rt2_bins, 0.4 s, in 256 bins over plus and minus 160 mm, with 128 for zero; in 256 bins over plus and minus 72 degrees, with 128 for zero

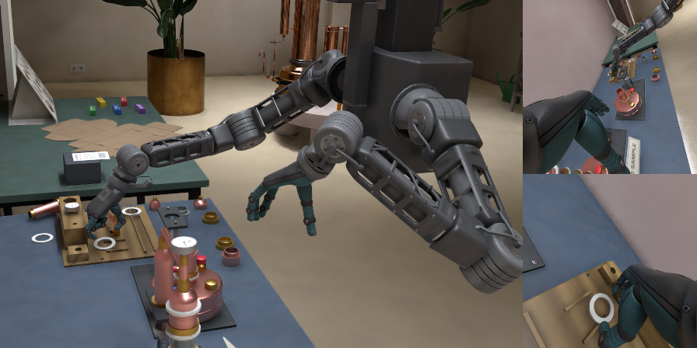R 655 -336 38, -6 -18 -98, 93 35 -12, 37, tips 15 11 114, 15 83 115, 6 44 75, -10 40 66. L 390 300 332, 0 0 -100, -58 82 0, 96, tips 15 12 123, 21 -106 124, 4 -106 125, -13 -107 122. Base. Camera 839 1359 851, -33 -88 -35, -94 33 5

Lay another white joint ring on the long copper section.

0 132 131 128 130 126 113 157 128 128 128 128 128 128 128 128 128 128 128 128 128 128 128 128 128 128 0 128 128 128 128 128 128 128 128 128 128 128 128 128 128 128
